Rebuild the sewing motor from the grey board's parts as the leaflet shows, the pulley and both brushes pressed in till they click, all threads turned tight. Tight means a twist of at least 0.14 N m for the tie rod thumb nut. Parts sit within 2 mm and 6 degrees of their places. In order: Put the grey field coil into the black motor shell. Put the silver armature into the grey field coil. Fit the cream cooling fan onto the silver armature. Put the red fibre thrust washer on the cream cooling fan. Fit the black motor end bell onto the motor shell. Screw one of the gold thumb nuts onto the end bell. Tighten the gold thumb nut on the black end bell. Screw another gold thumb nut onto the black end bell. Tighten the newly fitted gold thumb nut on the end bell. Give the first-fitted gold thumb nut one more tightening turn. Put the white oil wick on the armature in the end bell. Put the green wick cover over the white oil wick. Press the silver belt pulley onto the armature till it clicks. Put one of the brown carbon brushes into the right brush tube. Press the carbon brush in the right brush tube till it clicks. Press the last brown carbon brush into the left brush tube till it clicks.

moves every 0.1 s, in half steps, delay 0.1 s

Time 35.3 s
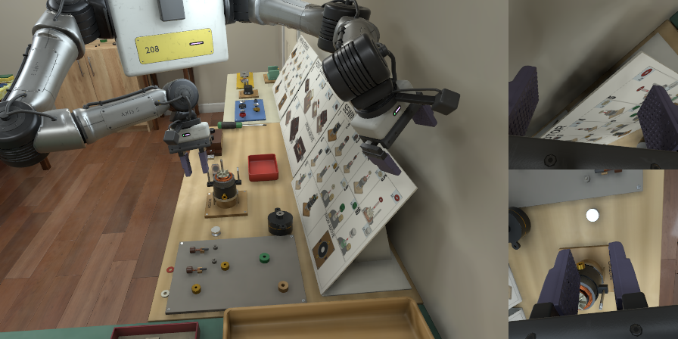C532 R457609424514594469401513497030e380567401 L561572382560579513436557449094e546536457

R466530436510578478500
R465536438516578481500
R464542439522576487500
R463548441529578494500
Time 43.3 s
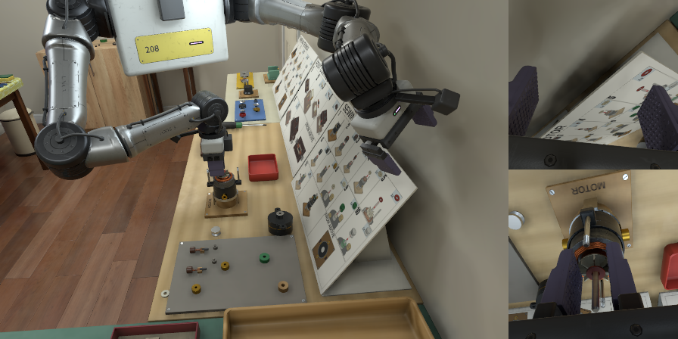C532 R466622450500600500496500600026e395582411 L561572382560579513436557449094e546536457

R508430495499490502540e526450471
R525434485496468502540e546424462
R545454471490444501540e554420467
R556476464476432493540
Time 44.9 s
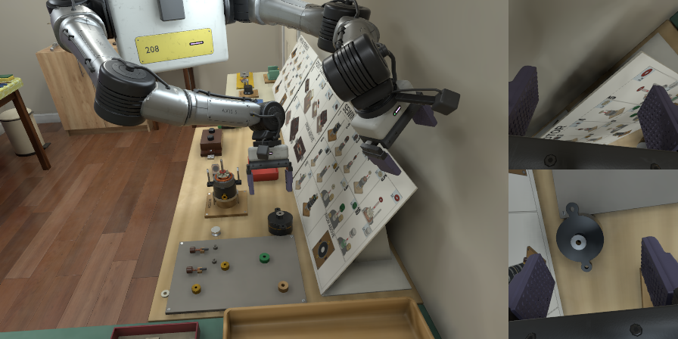C532 R503626425504589455401498486082e434552412 L561571382560579513436557450094e546536457

R516534493496480500500
R505518499
hold
R499502502499500497500
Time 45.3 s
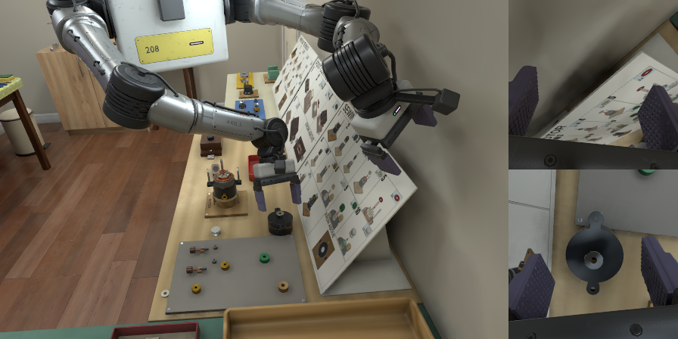C532 R507634422512587453405495468082e436555414 L561571382560579513436557449094e546536457

hold
hold
R500508500
R500520500
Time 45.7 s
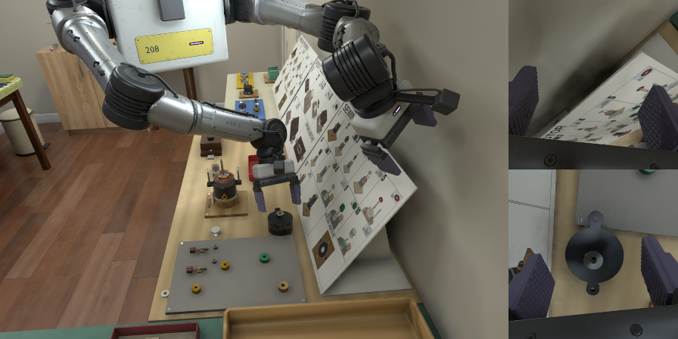C532 R507634422513587453405496468082e436556414 L561572382560579513436557449094e546536457

R502534501
R502540501
R500542500
R500540500
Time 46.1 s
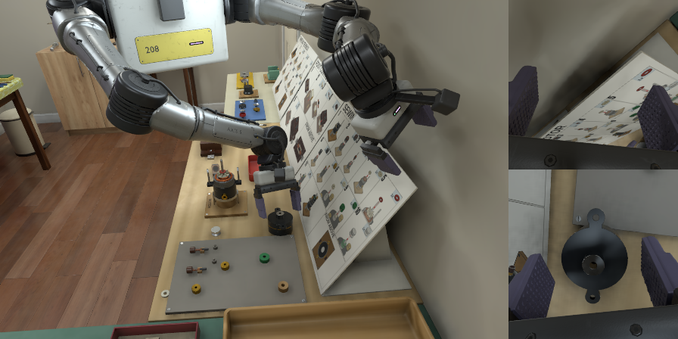C532 R508640423512587453405496468082e436560417 L561572382560579513436557449094e546536457

R500528500
R500516500501500498500
hold
hold
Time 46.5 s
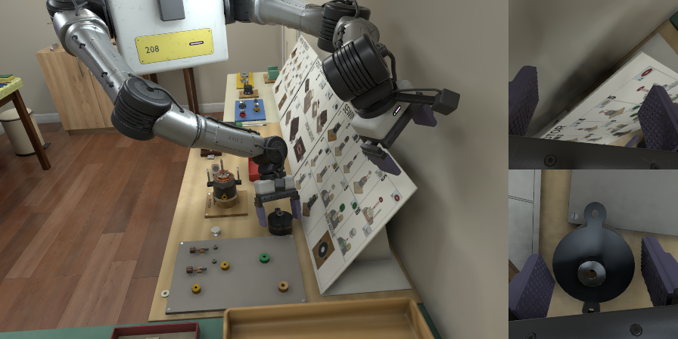C532 R508646423513587453405497468082e436564419 L561572382560579513436557449094e546536457

R500500500
R500500500500500500460
R500500500500500500460
R500500500500500500460
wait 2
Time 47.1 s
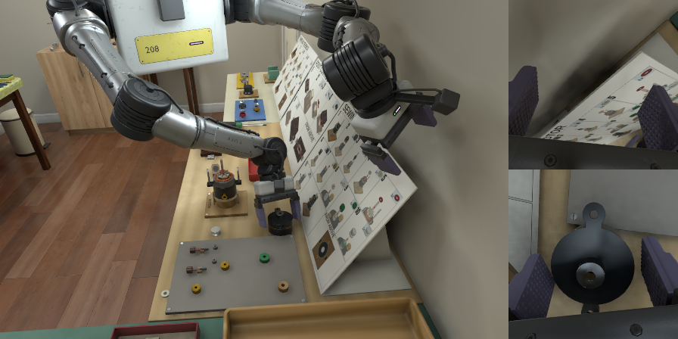C532 R507646422513587453405497468082e436564419 L561572382560579513436557449094e546536457

R500500500500500500460
R500500500500500500460
R500500500500500500490
R500500500500500500490
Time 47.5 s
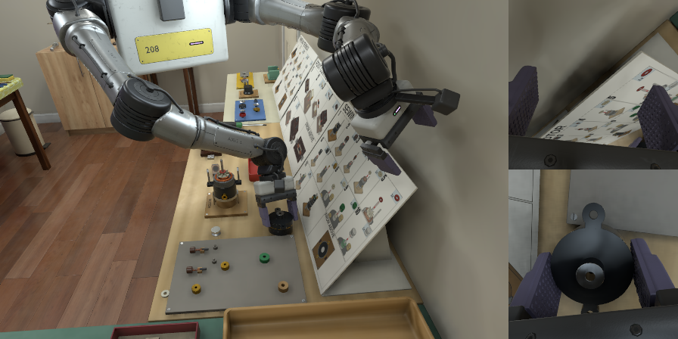C532 R508646422513587453405497468064e436564419 L561572382560579513436557449094e546536457

R500500500500500500490
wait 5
R500488500
R499470502500498500500
R491444507500490500500e491454472
R481424512502476501500
R465412524503458502500
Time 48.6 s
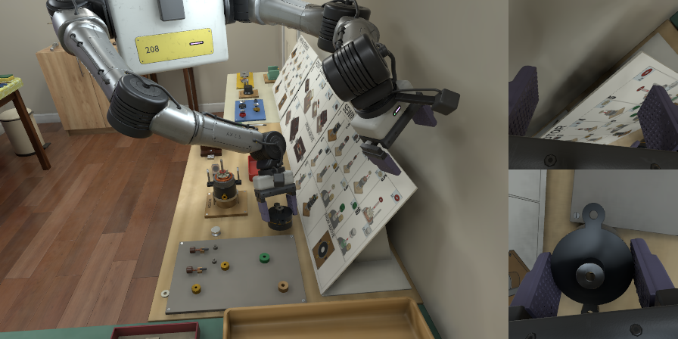C532 R507641423515587454406497465064e435559416 L561572382560579513436557450094e546536457

R453408533506444501500
R443410541506434501500
R439414545505428503500
R434424549506424506500
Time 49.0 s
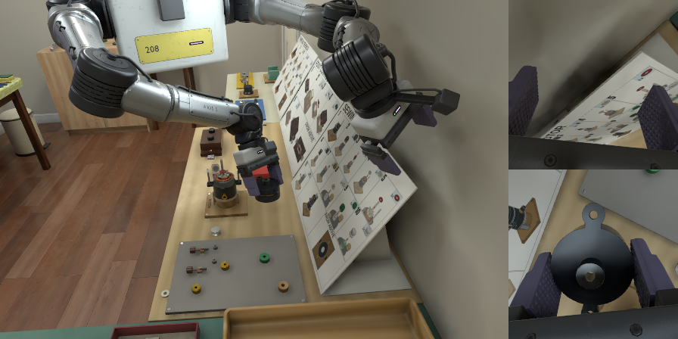C532 R498622430529589464425498433064e425543404 L561572382560579513436557449094e546536457

R430434552506420506500
R427450552505418508500
R427464552505418508500
R431478550503422506500
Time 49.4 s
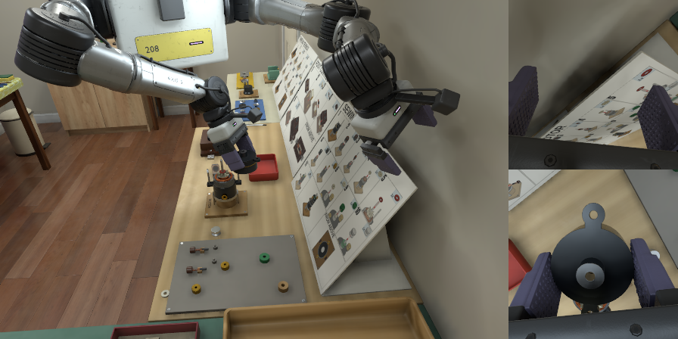C532 R484608440540591487472499404064e414525398 L561572382560579513436557449094e546536457

R436492546503430506500
R453508533501450505500
R473516519501470503500
R489514507
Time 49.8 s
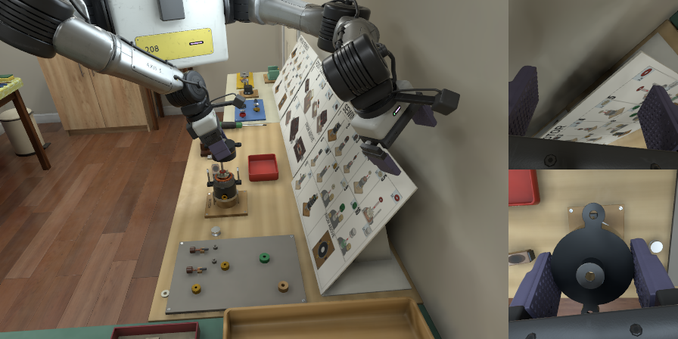C532 R471606449537593508520500402064e410514397 L561572382560579513436557449094e546536457

R496506502
hold
R500498500500498500500
hold
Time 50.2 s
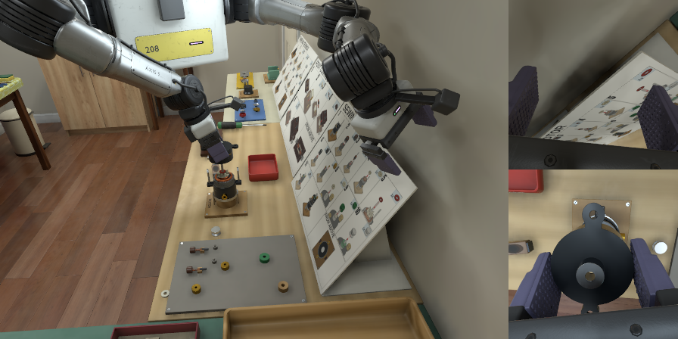C532 R470608450536593510525500403064e410515397 L561572382560579513436557449094e546536457

hold
R503512499
R503526499
R500540500
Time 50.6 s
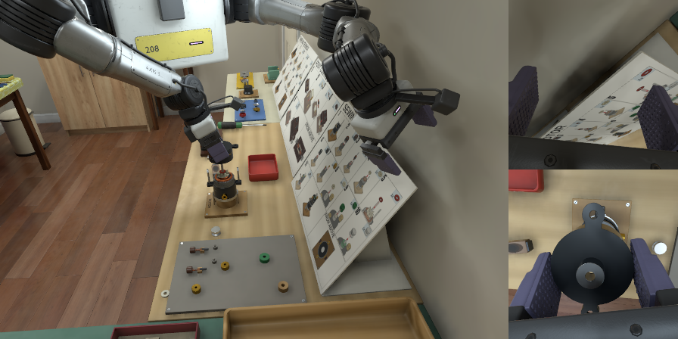C532 R470609450536593510526500403064e411515397 L561571382560579513436557449094e546536457

R498544499
R500536500
R500522500
R500510500
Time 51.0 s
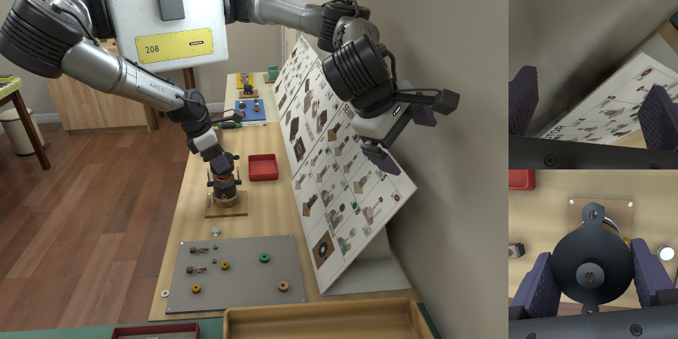C532 R470617450536593510526500403064e411523397 L561572382560579513436557450094e546536457

hold
hold
hold
R500506500
R500512500
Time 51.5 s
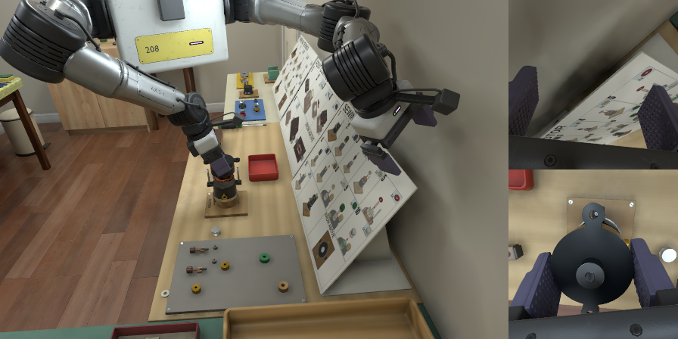C532 R470618450536593510526500403064e411525397 L561572382560579513436557449094e546536457

R500518500
R500520500
R500522500
R500520500
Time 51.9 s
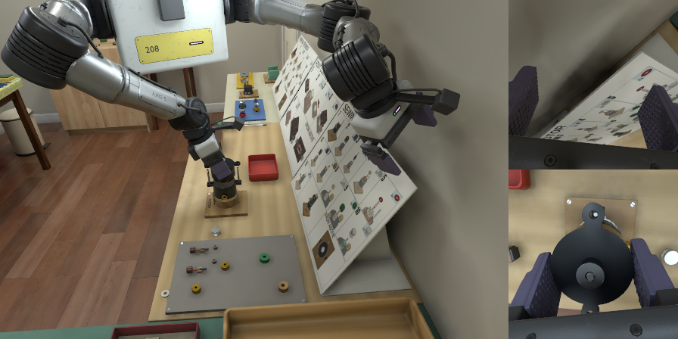C532 R470622450536593510526500403064e412528397 L561572382560579513436557449094e546536457

R500518500
R500516500
R502510501
hold
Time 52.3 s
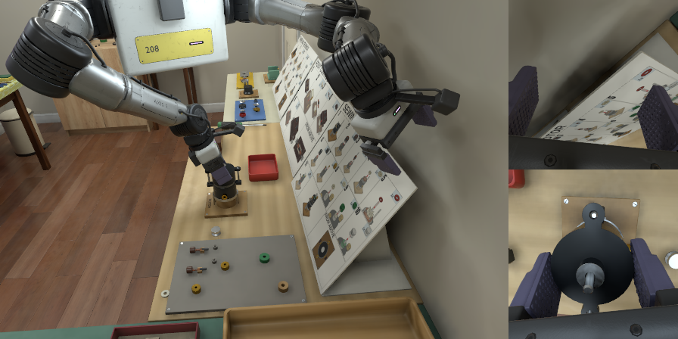C532 R470626450536593510526500403064e412531397 L561572382560579513436557449094e546536457

hold
R500502500500500500511
hold
hold
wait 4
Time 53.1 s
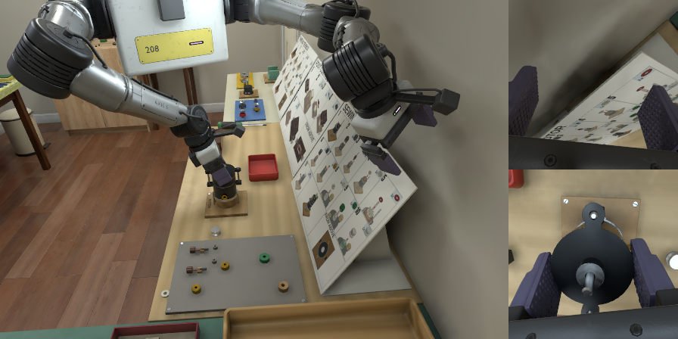C532 R470626450536593510526501403064e412532397 L561572382560579513436557449094e546536457

hold
hold
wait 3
R500488500
R500474500
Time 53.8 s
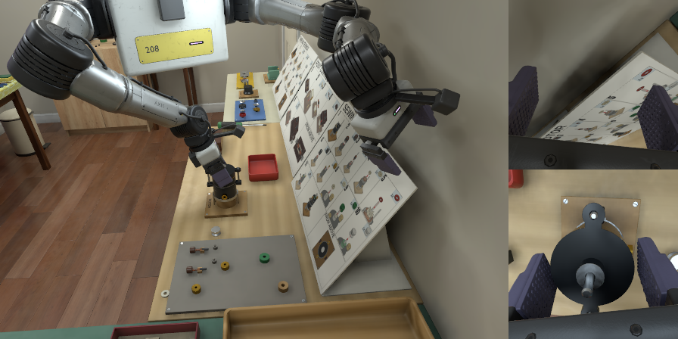C532 R470626450536593510526500403075e412532397 L561571382560579513436557449094e546536457

R500456500
R499444497500502500460
R499432478501510503460e483430497
R496432456499520506460
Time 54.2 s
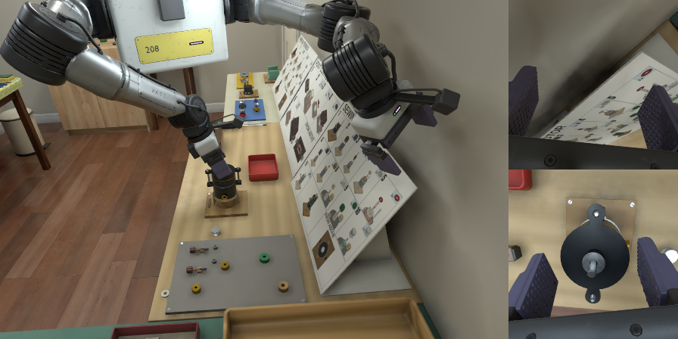C532 R470618450536593510525500403075e412524397 L561572382560579513436557449094e546536457

R493456426496534507500
R490486403494544506462e444486485
R488508391495550504500e432524481
R489516389494550503500e436536483
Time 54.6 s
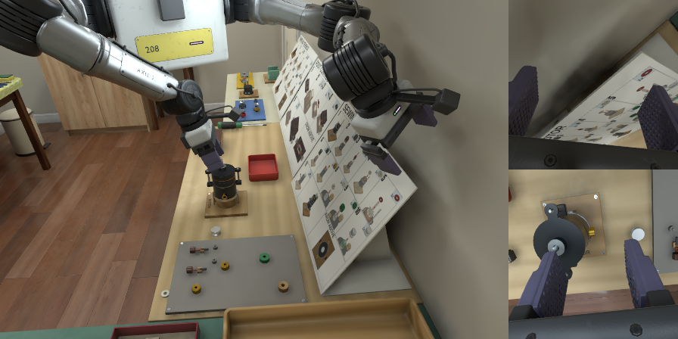C532 R469609436533594500503499400050e404514396 L561571382560579513436557449094e546536457

R490526392496550502500e436554486
R488534395498550503500e452552490
R486542397498548503500
R489546401499546502500
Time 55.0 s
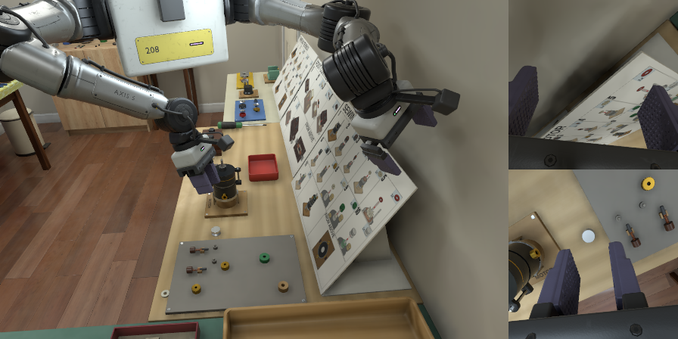C532 R466614413528595487468497405030e391523393 L561572382560579513436557450094e546536457

R489554408506546506500e488554500
R487558411512544512500e492564502
R485562415520542517500
R488562418526540520500
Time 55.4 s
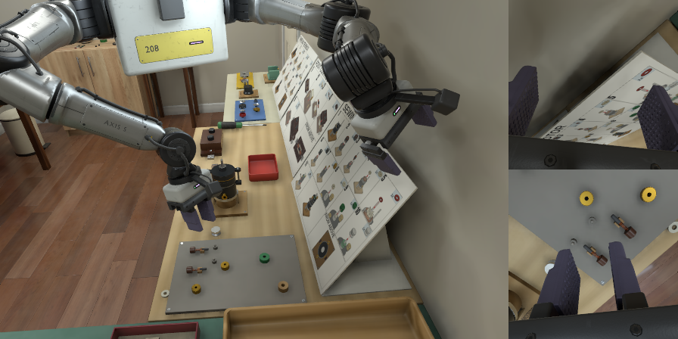C532 R463625394518597483439497421030e388533393 L561572382560579513436557449094e546536457

R491558425526538520500
R492552435520532517500
R492536454513524510500
R494522471507514504500
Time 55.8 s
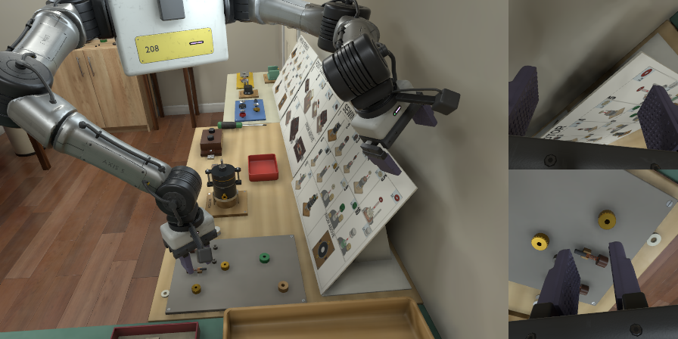C532 R461637378502600498420500440030e394544395 L561571382560579513436557449094e546536457

R496510486502506501500
hold
hold
hold
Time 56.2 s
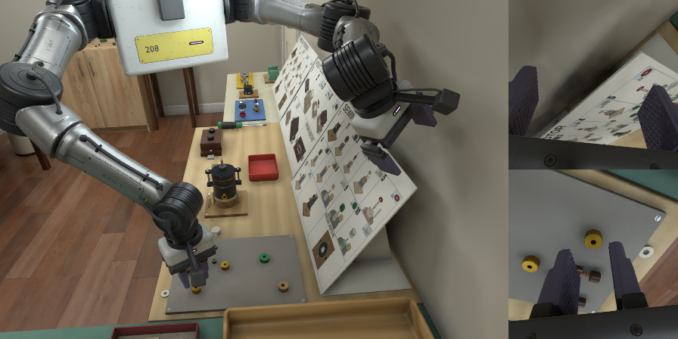C532 R460640374500600501416501446030e396548396 L561571382560579513436557449094e546536457

R500510500
R501522498
R502538501
R502542501
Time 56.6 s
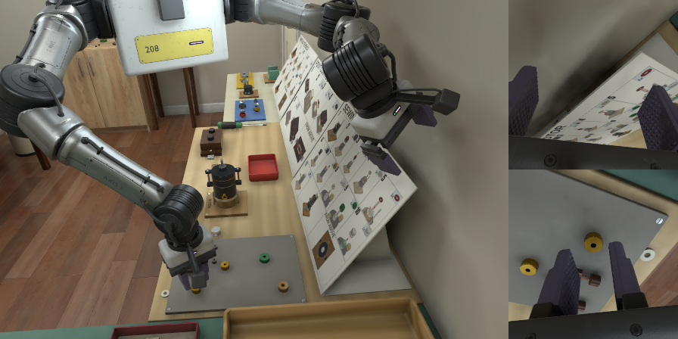C532 R460642374500600501416501445030e396549396 L561571382560579513436557449094e546536457

R500536500
R501520498
hold
R500502500
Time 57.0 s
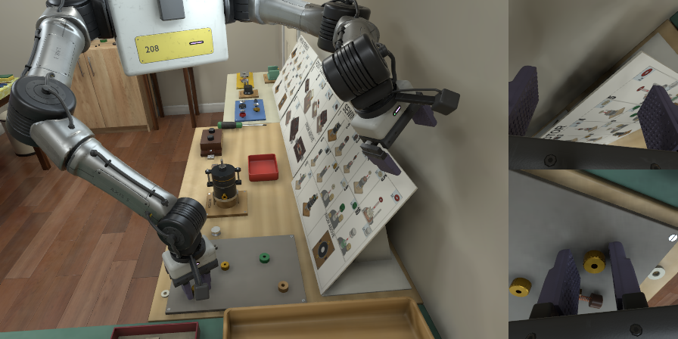C532 R460649374500600501416501446030e399555398 L561572382560579513436557449094e546536457

R498500499500500500470
hold
hold
hold
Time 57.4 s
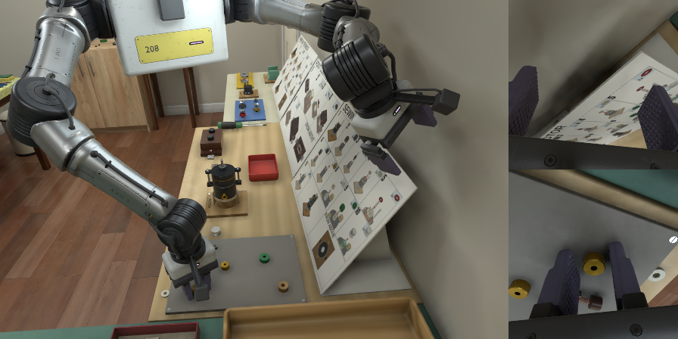C532 R460649374500600501416501445030e399555398 L561572382560579513436557449094e546536457

hold
hold
hold
hold
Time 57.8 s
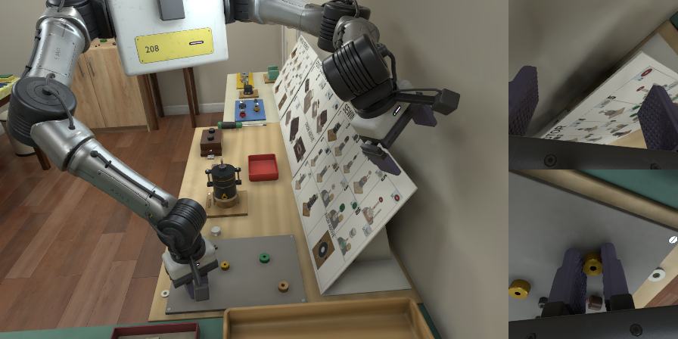C532 R460649374500600501416501445017e399555398 L561572382560579513436557449094e546536457

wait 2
R500488500
R501474505e496474491
R506456517498494499500
R511444537495486497500
R517438559486476492500
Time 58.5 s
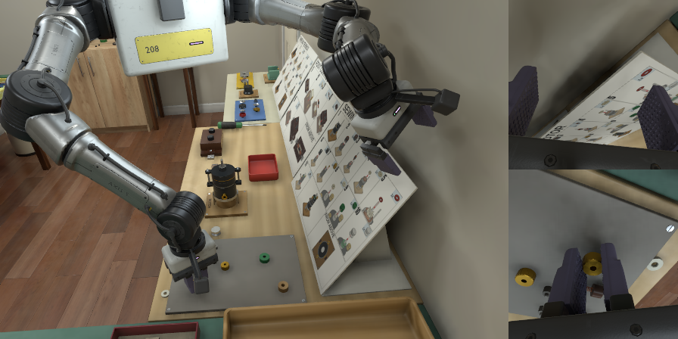C532 R461644375501600500417501444017e397550396 L561572382560579513436557449094e546536457

R524438574477470484500
R527440583471466478500
R528442586471466478500
R529444589479464485500
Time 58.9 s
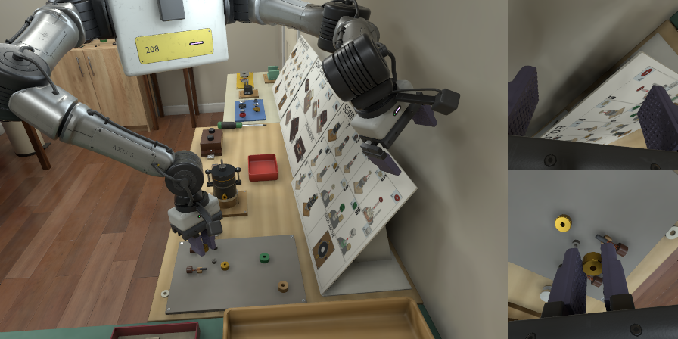C532 R465631389512598486430498429017e393538394 L561571382560579513436557449094e546536457

R527450592488464493500
R528458595496462500500
R527464600498462503500
R527470604499462506500
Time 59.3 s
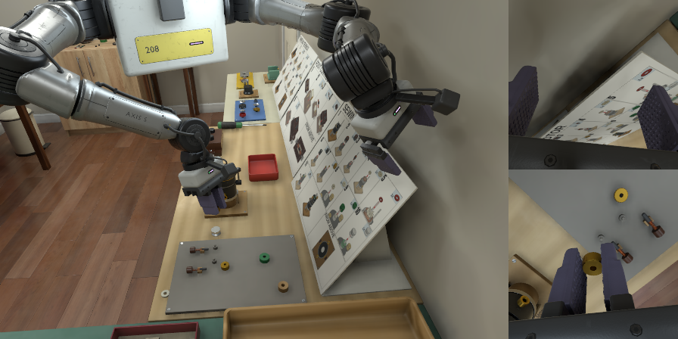C532 R471621408523595480450494413017e396532393 L561572382560579513436557449094e546536457

R526478606501460510500e570476516
R525486608510460522500
R521490605516460535500
R520492600518462536500
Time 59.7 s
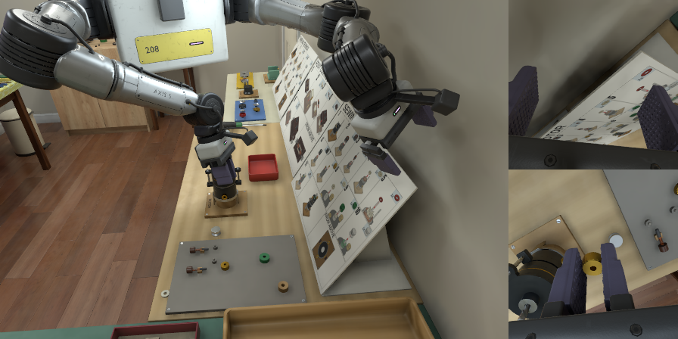C532 R476616430520597488477493403017e411526397 L561572382560579513436557450094e546536457

R517494589515466530500
R513496565509476517500
R507498539503486506500
R503498515
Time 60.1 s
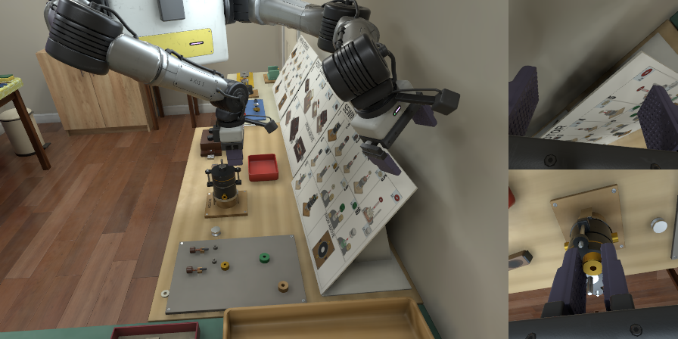C532 R480614449501600500502500400017e427525404 L561572382560579513436557450094e546536457

R501500505500498500500
hold
hold
R499506497
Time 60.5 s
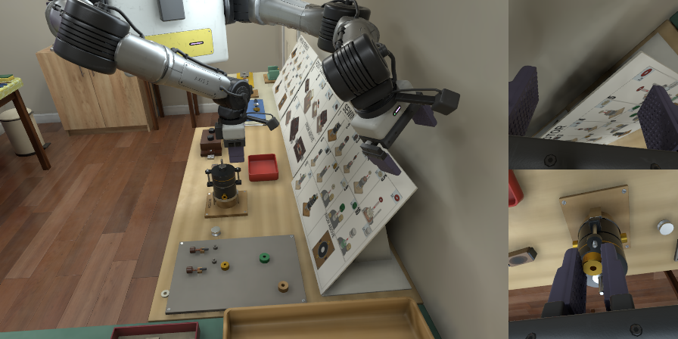C532 R480614451500600500505500400017e429525405 L561571382560579513436557449094e546536457

R499512497
R501520498
R500524500
R500522500
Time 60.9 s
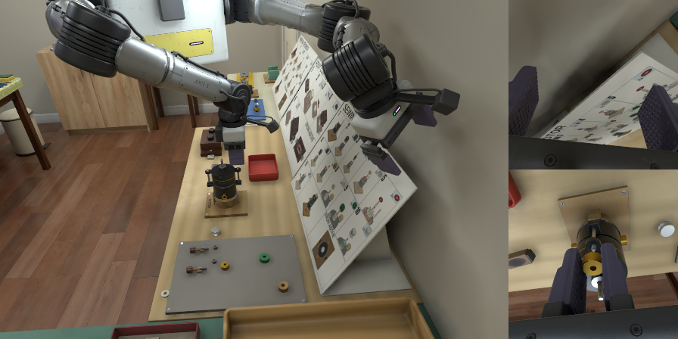C532 R480617450500600500505500400017e429527405 L561572382560579513436557449094e546536457

R500514500
R500506500
hold
hold
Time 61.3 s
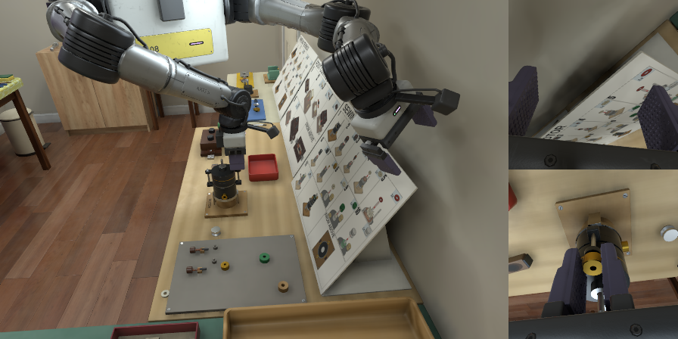C532 R480620450500600500505500400017e429529405 L561571382560579513436557449094e546536457

R500500500500522500500
R500502500500550500500
R500502500500584500500e491512495
R500502500500608500500
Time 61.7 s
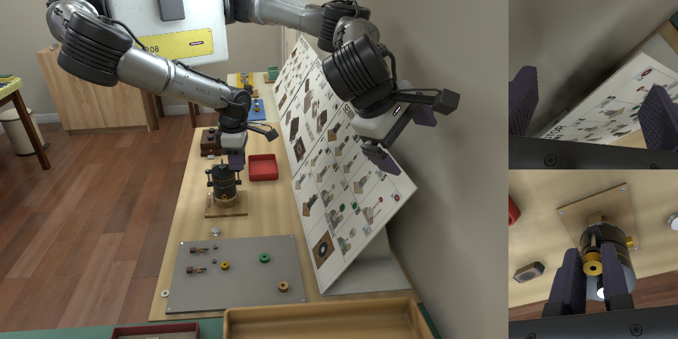C532 R480620450500600501481501402017e428530404 L561572382560579513436557449094e546536457

R500502500500620500500
R500502500500622500500
R500502500500624500500
R500502500500624500500e486528496
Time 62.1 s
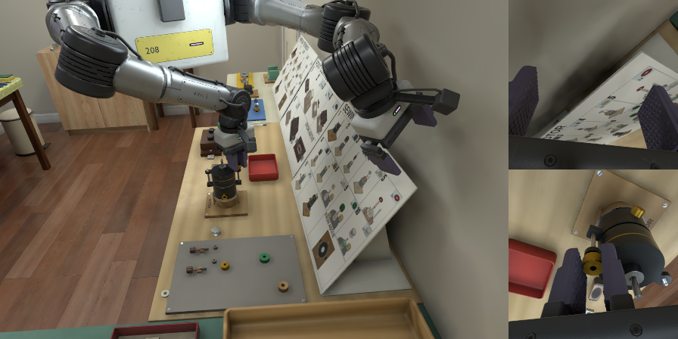C532 R480620450500600500414500449017e426535403 L561571382560579513436557449094e546536457

R500502500502624501500
R500502500502622501500
R502502501500622500500
R502502501500622500500e487530499
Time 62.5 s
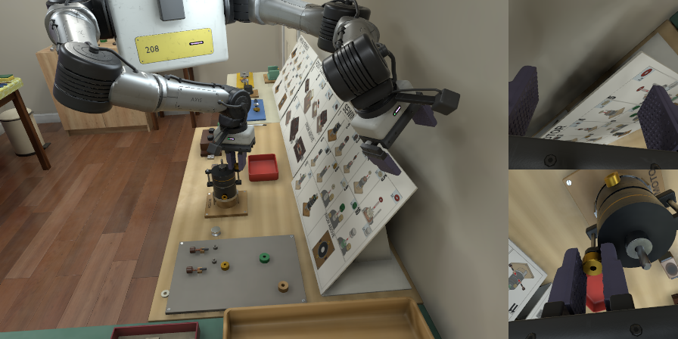C532 R480620450500600500406500535017e422541402 L561572382560579513436557449094e546536457

R502502501500624500500
R502502501502624501500
R502502501502624501500
R502502501500622500500
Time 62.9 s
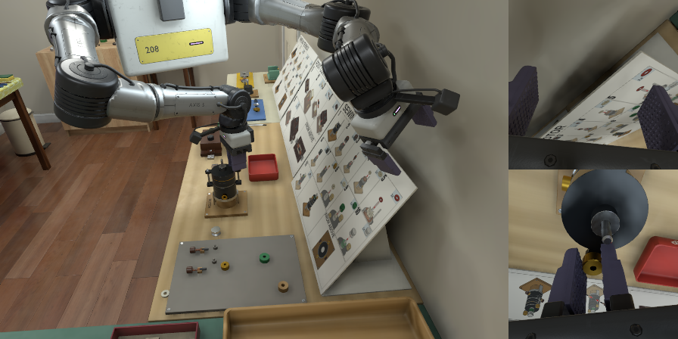C532 R480620450500600500468500595017e419548403 L561572382560579513436557449094e546536457

R502502501501622498500e484536504
R502502501501622498500
R502502501500622500500
R502502501502622501500
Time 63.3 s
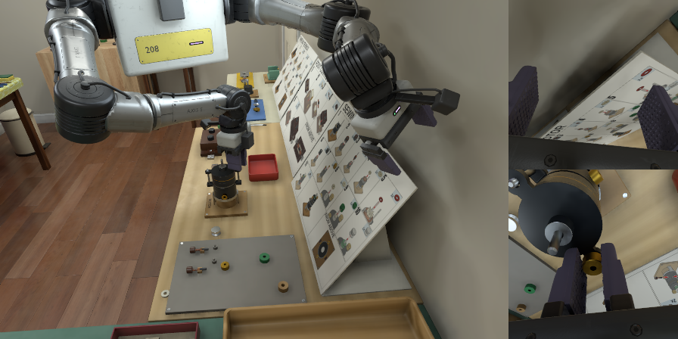C532 R480620450500600500552500585017e416556404 L561571382560579513436557449094e546536457

R502502501501624498500e484542511
R502502501501624498500
R502502501501622498500
R502502501501618498500e484546519
